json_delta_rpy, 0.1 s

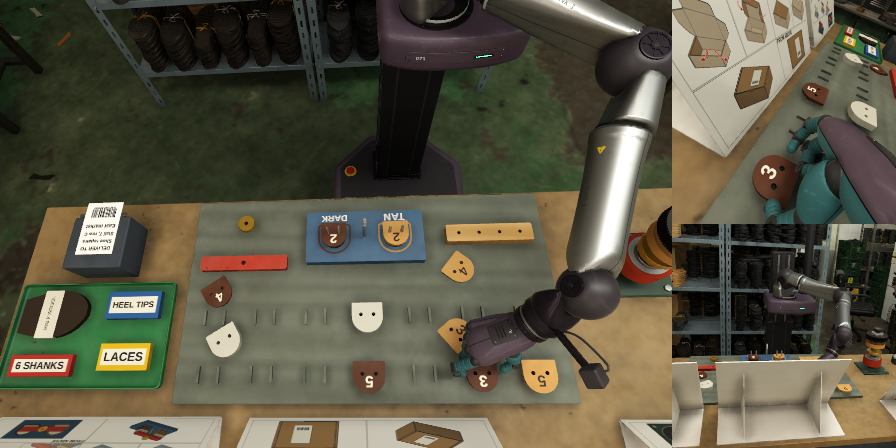R 711 53 884, 34 3 -94, 11 -99 0, 38, tips 15 10 114, 15 83 115, 6 44 74, -10 40 66, -22 39 59. Base. Camera 743 -155 1634, -39 -6 -92, 0 100 -7

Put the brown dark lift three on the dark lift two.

{"arm": {"position": {"x": -0.3, "y": 0.0, "z": -1.6}}}
